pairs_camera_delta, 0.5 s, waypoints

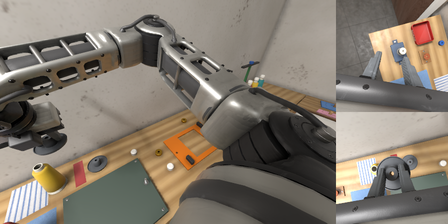R -308 69 329, -29 45 84, 82 -33 46, 26. L -476 292 6, -47 75 47, -12 -58 80, 42. Base. Head -52 36. Camera 1242, 0 -81 -59

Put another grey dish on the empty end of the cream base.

R: position x=+173 y=-8 z=+93 rotation rx=-0.3 ry=+18.5 rz=+12.9 grip=-10 | L: position x=+0 y=+0 z=+0 | base forward=+0 left=+0 turn_left=+0.0
